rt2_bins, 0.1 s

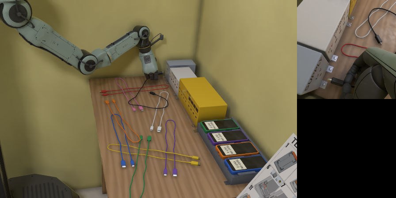R 760 207 24, 40 44 -80, -15 -84 -53, 0, tips 22 46 129, 25 64 131, 8 52 86, -13 48 76. Base. Camera 123 -1372 830, 31 81 -49, 94 -33 5

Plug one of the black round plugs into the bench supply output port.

0 129 128 128 128 128 128 255 128 128 128 128 128 128 128 128 128 128 128 128 128 128 128
